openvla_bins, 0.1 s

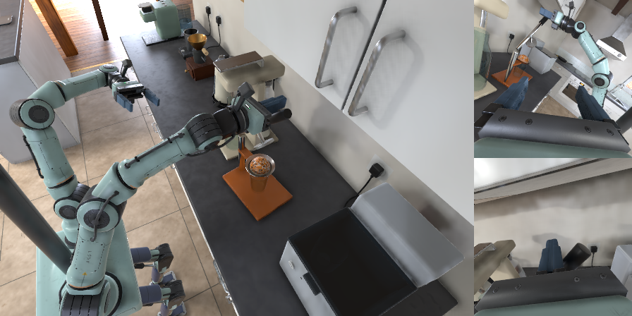R 111 -143 655, 82 -38 43, 57 63 -52, 0. L -324 -188 884, 72 57 -39, -63 33 -70, 94. Camera 1762, -1 -63 -78

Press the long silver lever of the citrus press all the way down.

134 143 131 125 125 131 1 128 128 128 128 128 128 255
